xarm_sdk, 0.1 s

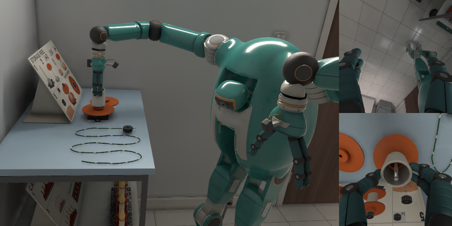R 458 -468 121, 0 0 -100, 41 91 0, 49, tips 0 -33 145, 12 33 146, -12 33 146. L 315 364 186, 0 0 -100, 0 -100 0, 126, tips 0 75 145, 12 -74 147, -12 -74 147. Base. Camera 897 756 554, -52 -77 -37, -85 52 9
right.set_servo_cartesian([458.4, -468.5, 121.2, -180.0, 0.2, 155.8])
right.set_gripper_position(327)
right.move_thumb(0.0, -32.6, 144.9)
right.move_index(11.5, 33.2, 146.3)
right.move_middle(-11.5, 33.0, 146.4)
left.set_servo_cartesian([315.0, 364.0, 185.5, -180.0, 0.0, 0.0])
left.set_gripper_position(850)
left.move_thumb(0.0, 75.2, 145.4)
left.move_index(11.5, -74.1, 146.5)
left.move_middle(-11.5, -74.1, 146.5)
base.move(0.0, 0.0, 0.0)

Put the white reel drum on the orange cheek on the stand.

right.set_servo_cartesian([458.4, -468.5, 116.2, -179.9, 0.2, 155.8])
right.set_gripper_position(228)
right.move_thumb(0.0, -5.2, 135.7)
right.move_index(11.5, 10.2, 140.4)
right.move_middle(-11.5, 10.0, 140.4)
base.move(0.1, -0.1, 0.0)
